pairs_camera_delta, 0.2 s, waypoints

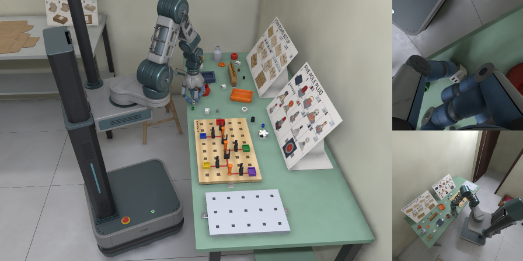R -15 -159 1717, -1 76 65, 95 -20 24, 14, tips 0 -16 157, -15 0 129, 0 17 158, 23 0 97. Base. Camera 1042, 1 -75 -66

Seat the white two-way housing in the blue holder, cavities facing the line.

grip=-4 thumb thumb_x=+0 thumb_y=+1 thumb_z=+1 index index_x=-2 index_y=+0 index_z=-2 middle middle_x=+0 middle_y=-4 middle_z=+0 ring ring_x=+1 ring_y=+0 ring_z=+2 | base forward=+0 left=+0 turn_left=+0.0
